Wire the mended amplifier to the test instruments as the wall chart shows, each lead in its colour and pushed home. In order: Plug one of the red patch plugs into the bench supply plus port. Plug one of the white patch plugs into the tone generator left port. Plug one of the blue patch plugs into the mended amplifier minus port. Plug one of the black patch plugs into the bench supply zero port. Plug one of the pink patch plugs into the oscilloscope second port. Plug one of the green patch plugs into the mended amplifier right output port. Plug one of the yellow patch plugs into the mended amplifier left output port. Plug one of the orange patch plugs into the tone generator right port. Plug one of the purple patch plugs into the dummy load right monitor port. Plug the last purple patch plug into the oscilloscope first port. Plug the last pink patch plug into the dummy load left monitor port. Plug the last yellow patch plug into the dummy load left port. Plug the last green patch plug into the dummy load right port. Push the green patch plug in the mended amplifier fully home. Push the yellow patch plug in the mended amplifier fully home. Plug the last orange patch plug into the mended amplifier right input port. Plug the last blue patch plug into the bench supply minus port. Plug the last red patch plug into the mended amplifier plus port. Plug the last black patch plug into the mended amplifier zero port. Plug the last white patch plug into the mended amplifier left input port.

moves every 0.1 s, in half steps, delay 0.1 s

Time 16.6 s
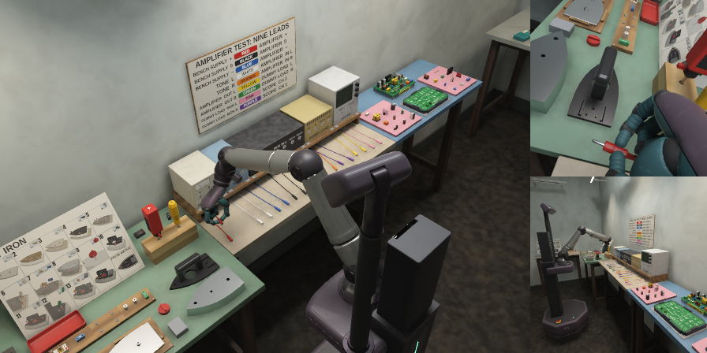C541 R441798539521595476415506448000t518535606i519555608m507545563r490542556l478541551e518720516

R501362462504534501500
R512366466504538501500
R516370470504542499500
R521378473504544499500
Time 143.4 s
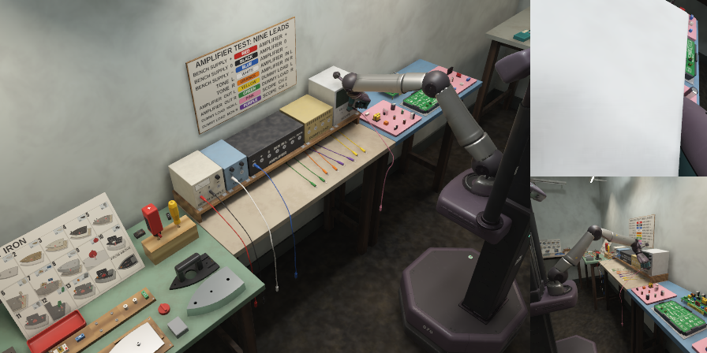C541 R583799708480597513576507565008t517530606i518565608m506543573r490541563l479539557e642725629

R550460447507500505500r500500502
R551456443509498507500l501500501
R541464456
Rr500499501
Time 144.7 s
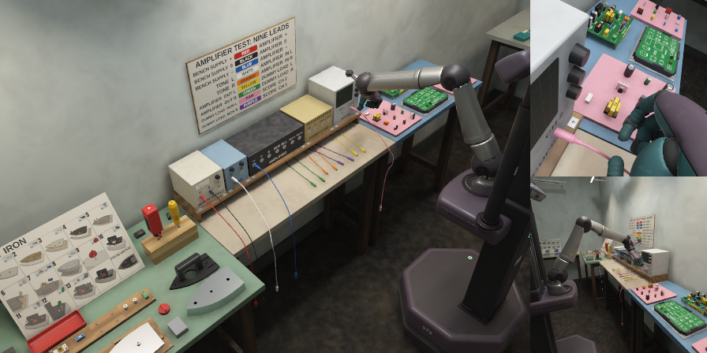C541 R591791696476596517575507566008t517530606i518564608m506543574r490540566l479539560e651712617

B501543500
B501551500
B500557500
B501562500
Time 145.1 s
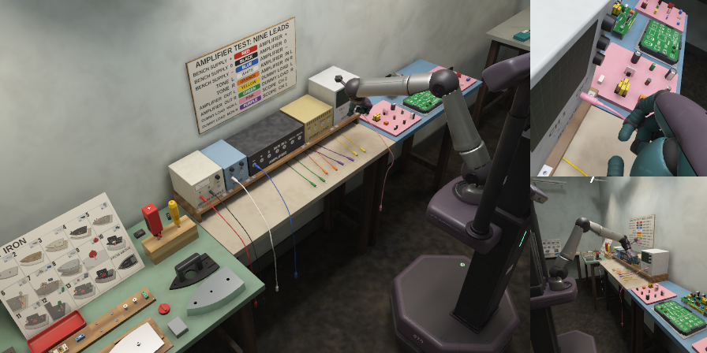C541 R575791683476596517575507566008t517530606i518564608m506543574r490540566l479539560e633712601

B501566500
B501569499
B501570499
B501569500
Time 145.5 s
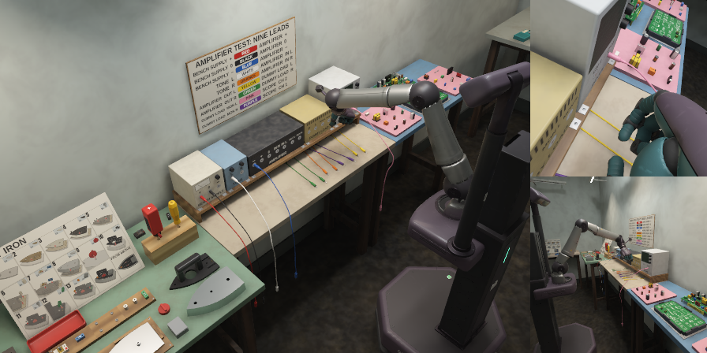C541 R553791664477596517575507566008t517530606i518564608m506543574r490540566l479539560e611712583

B501567500
B501563500
B501558500
B500552500
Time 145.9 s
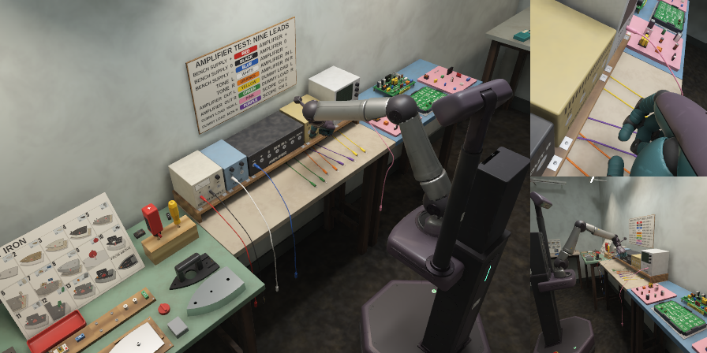C541 R534791648477596517575507566008t517530606i518564608m506543574r490540566l479539560e594712569

B500545500
B500536500
B501526500
B501516500
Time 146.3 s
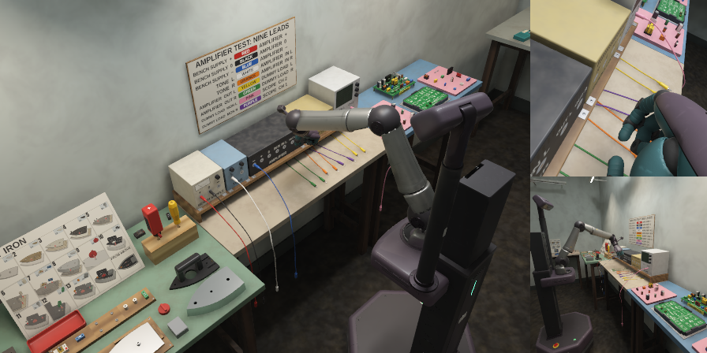C541 R519791635477596517575507566008t517530606i518564608m506543574r490540566l479539560e580712557

B500507500
hold
hold
hold
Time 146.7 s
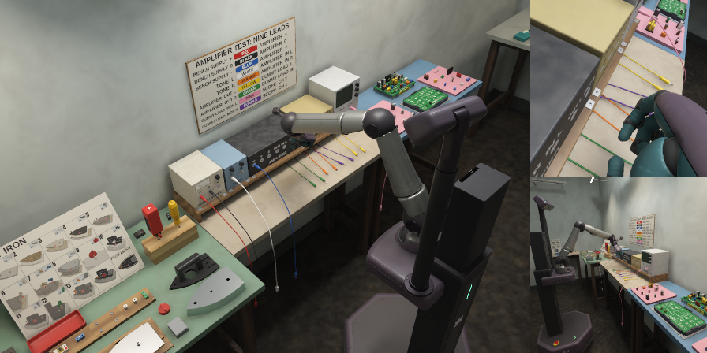C541 R516791633477596517575507565008t517530606i518564608m506543574r490540566l479539560e576712554

R500498498
hold
hold
hold
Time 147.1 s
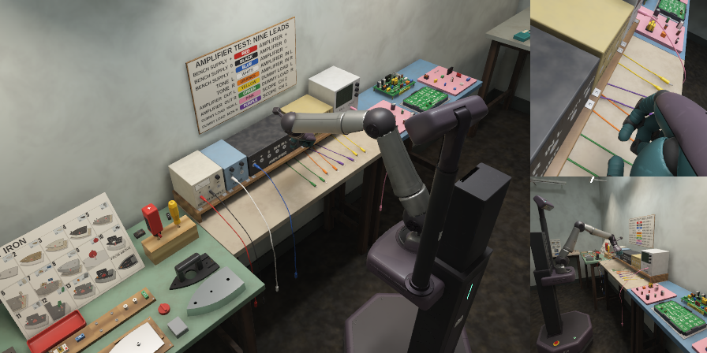C541 R516791633477596517575507566008t517530606i518564608m506543574r490540566l479539560e576712554

R504500499
R504502499498498498500
R506506497496494497500
R508510497491490493500
R509514495487488490500
R511516494482484488500
